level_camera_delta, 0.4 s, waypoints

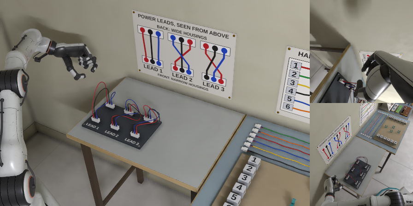R -361 1088 1526, 57 65 -50, 66 1 76, 19, tips 24 38 155, 24 96 157, 9 62 105, -14 57 93, -30 55 85. Base. Camera 2030, -4 64 77, 100 6 0

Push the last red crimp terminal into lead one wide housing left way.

R495493504501500503501t500500500i500501500m500500500r500500499l500500500
